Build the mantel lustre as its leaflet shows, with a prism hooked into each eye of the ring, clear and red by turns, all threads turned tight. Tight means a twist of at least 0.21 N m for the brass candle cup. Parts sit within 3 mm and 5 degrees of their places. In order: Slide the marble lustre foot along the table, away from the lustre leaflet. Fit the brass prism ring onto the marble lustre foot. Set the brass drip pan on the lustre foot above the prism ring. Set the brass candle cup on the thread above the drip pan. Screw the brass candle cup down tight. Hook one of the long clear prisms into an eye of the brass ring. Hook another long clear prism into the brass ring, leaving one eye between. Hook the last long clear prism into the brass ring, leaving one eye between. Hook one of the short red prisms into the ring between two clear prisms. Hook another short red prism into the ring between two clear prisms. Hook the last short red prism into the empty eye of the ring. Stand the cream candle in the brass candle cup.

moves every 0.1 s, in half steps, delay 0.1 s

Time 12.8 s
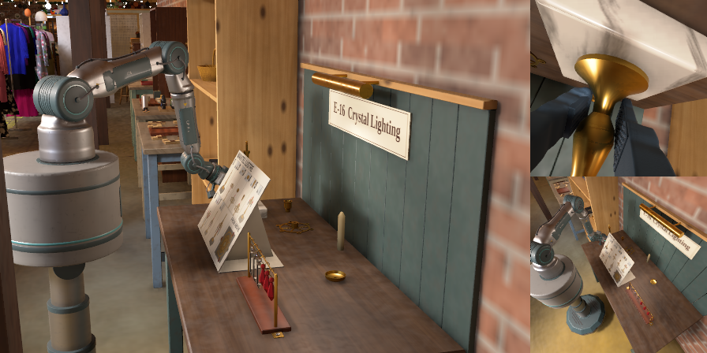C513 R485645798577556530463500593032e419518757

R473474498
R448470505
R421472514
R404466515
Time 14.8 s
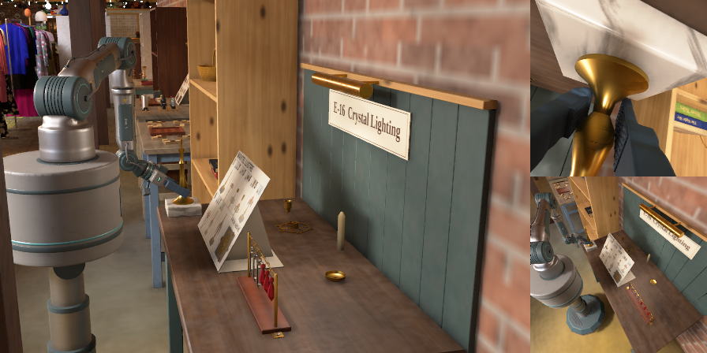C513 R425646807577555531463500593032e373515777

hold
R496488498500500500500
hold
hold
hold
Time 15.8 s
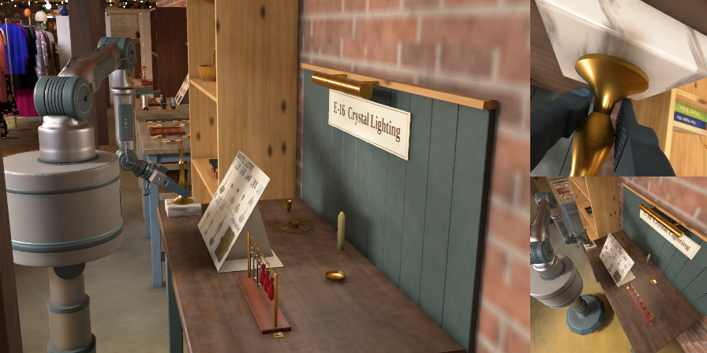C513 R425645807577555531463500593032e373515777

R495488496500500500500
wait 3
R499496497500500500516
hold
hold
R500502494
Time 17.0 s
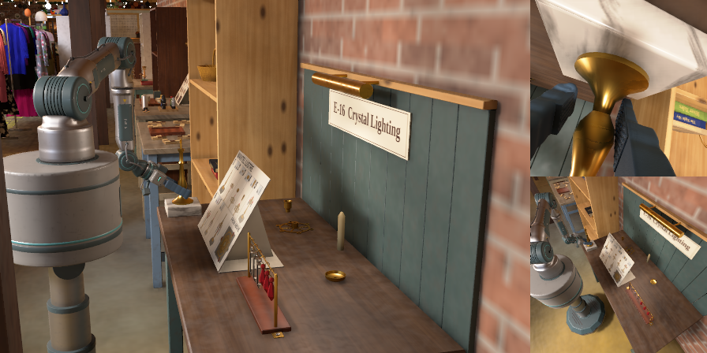C513 R425646807577555531463500593048e373516777

R497502501
hold
hold
R478490491
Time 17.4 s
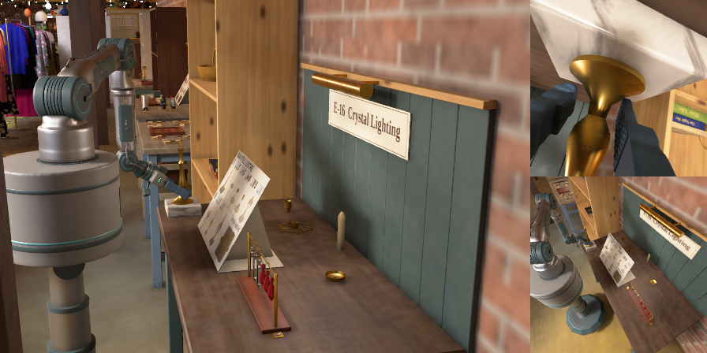C513 R425646808577556531463500593048e373516778

R455478484
R426458474
R416440472
R431410478499496502500
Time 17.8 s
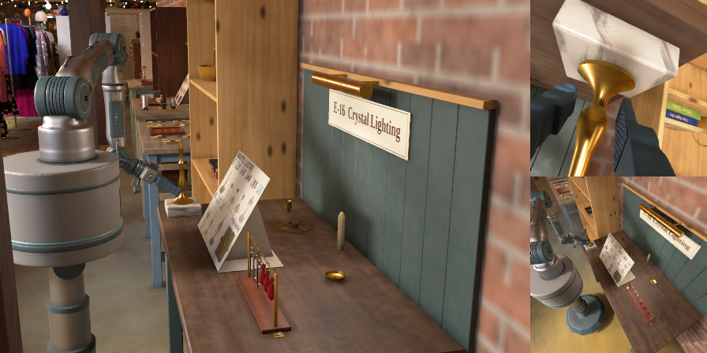C513 R414641805577556531463500593048e366512777

R459384489498490504500
R480368496498486504500
R487366499498486504500
R491366500498484504500
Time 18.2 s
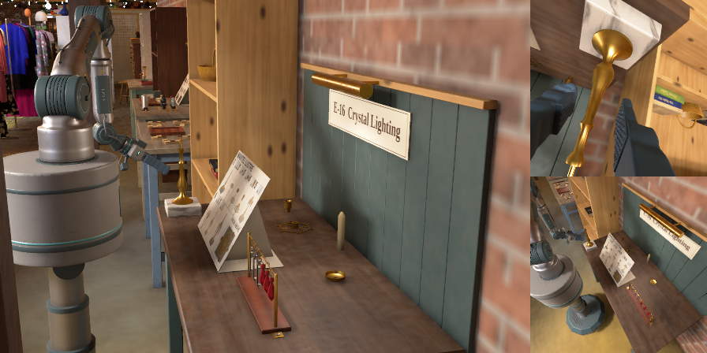C513 R406618803573558537455500590048e358491768

R502366501497484505500
R524374502495482504500
R551384507497482505494
R580406509497482505500
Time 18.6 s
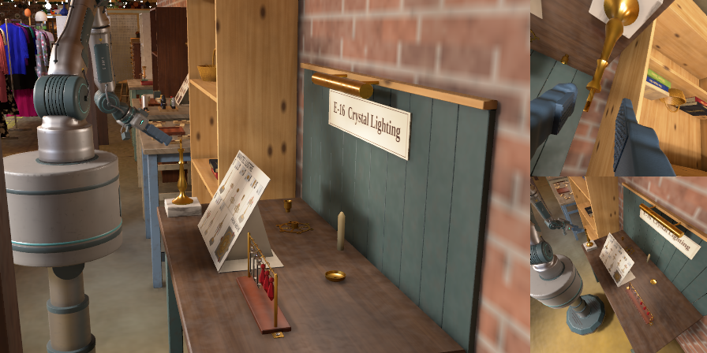C513 R410590804565562545443500582048e364461741

R602428511497480505500
R616454512496478505500
R624472513495478506500
R624486511495480506500
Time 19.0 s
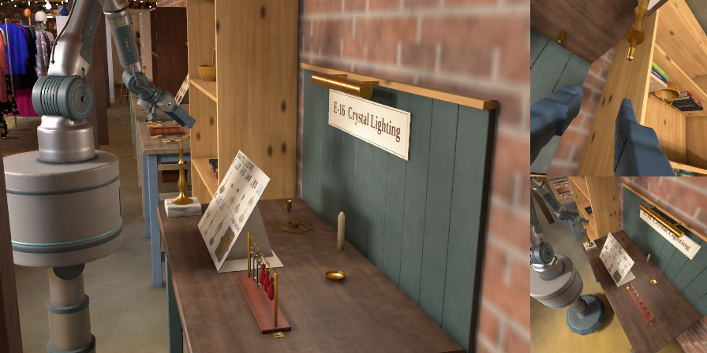C513 R429580807556565551433500574042e374456730

R619496509496480504500
R606504503497480503500
R592506500497482503500
R578508497497486503500
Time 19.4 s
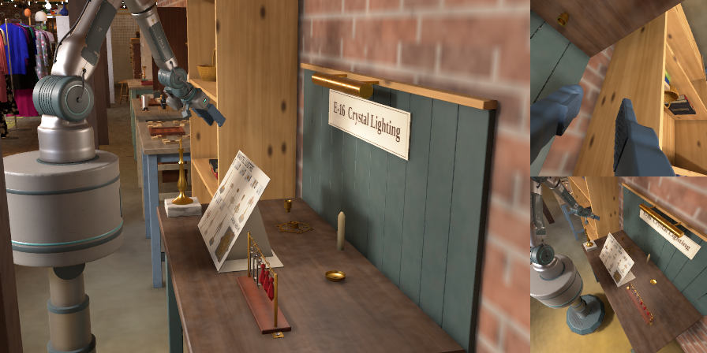C513 R454580809546569556423500564042e389458727

R569510494497488502500
R562512493497488502500
R560510494498488501500
R559512491498488501500
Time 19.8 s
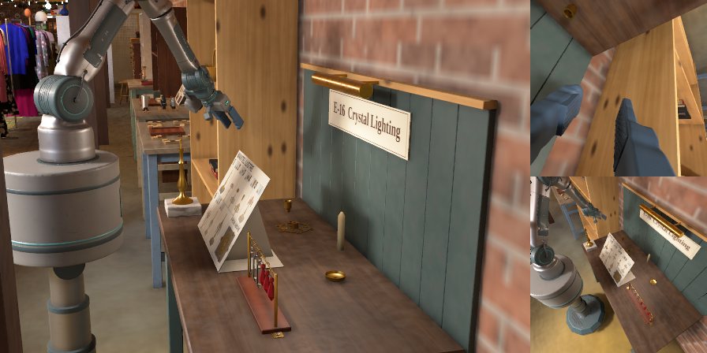C513 R468582808540571558417500556042e399463726

R559516487497488502500
R566520484497486502500
R573526482497484502500
R586534474495482503500
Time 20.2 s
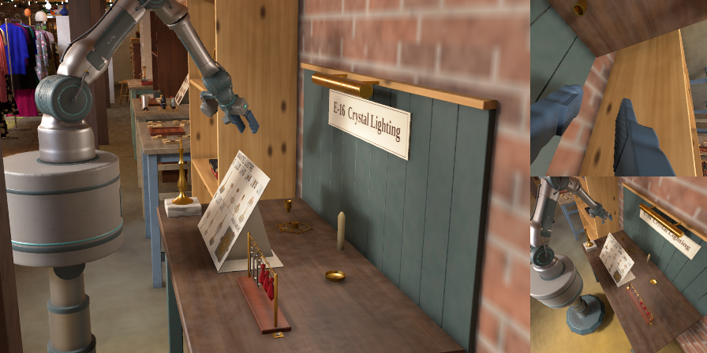C513 R484587806532573560412500547042e412471725

R596542467495480503500
R602552459493478504500
R601560453493478503500
R598564448494478500500
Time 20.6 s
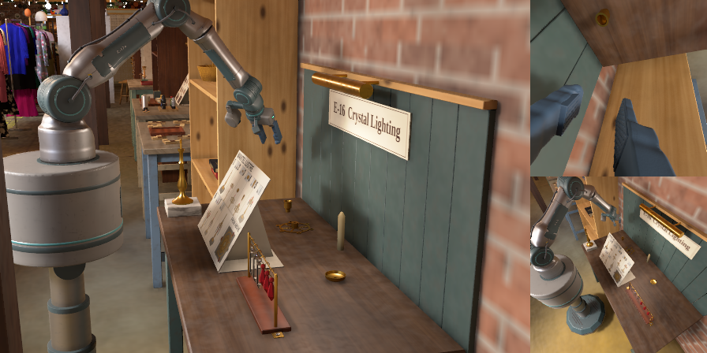C513 R502596800522576561406499535042e425481724

R592566444494478500500
R585570438494480500500
R579574432494480500500
R565580424494480501500
